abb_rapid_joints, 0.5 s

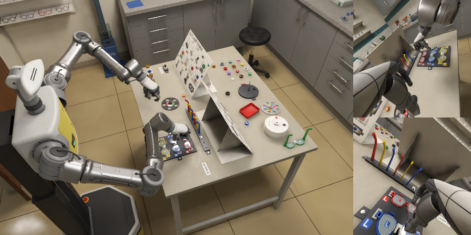R joints 57 26 -74 98 24 -83 87, 659 -3 58, 0 -1 -100, 100 -5 0, 14, tips 16 30 123, 18 73 124, 7 47 80, -11 43 71. L joints 57 81 -74 126 64 -36 24, 570 271 153, 0 -1 -100, -72 70 0, 15, tips 16 -29 122, 18 -72 123, 7 -47 80, -11 -44 71. Torso joints 811. Base. Camera 411 -930 1298, 16 65 -74, 95 -31 -7
T_ROB_R: MoveAbsJ [56.6,26.4,-73.7,98.0,23.6,-83.1,87.0], vmax, fine, tool0;
T_ROB_R: g_MoveTo 14.1;
T_ROB_R: Set_thumb [16.2,29.6,122.5];
T_ROB_R: Set_index [17.9,72.8,123.9];
T_ROB_R: Set_middle [6.9,46.8,80.2];
T_ROB_R: Set_ring [-10.7,43.3,71.3];
T_ROB_L: MoveAbsJ [57.0,81.2,-74.3,126.2,64.0,-36.5,24.2], vmax, fine, tool0;
T_ROB_L: g_MoveTo 14.5;
T_ROB_L: Set_thumb [16.1,-28.8,122.1];
T_ROB_L: Set_index [17.6,-72.2,123.4];
T_ROB_L: Set_middle [6.7,-46.8,80.1];
T_ROB_L: Set_ring [-10.6,-43.6,71.2];
Set_torso [810.7];
Set_base [0.0,0.0,0.0];

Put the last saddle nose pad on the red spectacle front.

T_ROB_R: MoveAbsJ [63.1,22.2,-71.5,76.0,30.9,-68.3,74.8], vmax, fine, tool0;
T_ROB_R: g_MoveTo 14.2;
T_ROB_R: Set_thumb [16.7,28.7,122.6];
T_ROB_R: Set_index [18.0,72.6,123.8];
T_ROB_R: Set_middle [6.8,47.5,80.0];
T_ROB_R: Set_ring [-10.7,43.3,71.4];
T_ROB_L: MoveAbsJ [56.9,81.3,-74.3,126.3,63.9,-36.4,24.2], vmax, fine, tool0;
T_ROB_L: g_MoveTo 14.7;
T_ROB_L: Set_thumb [16.0,-28.9,121.9];
T_ROB_L: Set_index [17.4,-71.1,123.2];
T_ROB_L: Set_middle [6.6,-47.2,80.2];
T_ROB_L: Set_ring [-10.6,-43.4,71.0];
